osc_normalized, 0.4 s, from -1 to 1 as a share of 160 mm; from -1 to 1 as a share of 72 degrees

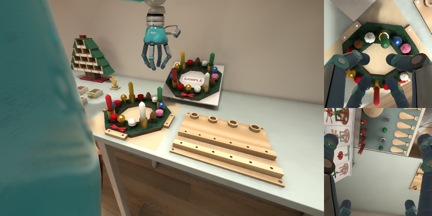R 521 -255 407, 0 0 -100, 0 100 0, 126, tips 0 -73 123, 72 0 123, 0 72 123, -72 0 123. L 399 530 184, 0 1 -100, 64 -77 -1, 35, tips 0 24 122, 24 0 123, 0 -24 123, -24 0 123. Base. Head 57 31. Camera 126 75 314, 47 72 -51, 83 -55 0

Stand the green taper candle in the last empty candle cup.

[0.000, 0.000, 0.000, 0.000, 0.000, 0.000, -1.00, 0.000, 0.000, 0.000, 0.000, 0.000, 0.000, 0.000, 0.000, 0.000, 0.000, 0.000, 0.000, -0.125, 0.318, 0.280, -0.005, 0.002, -0.001, 0.45, 0.000, 0.000, 0.000, 0.000, 0.000, 0.000, 0.000, 0.000, 0.000, 0.000, 0.000, 0.000, 0.000, 0.000, 0.000, 0.000, 0.000]
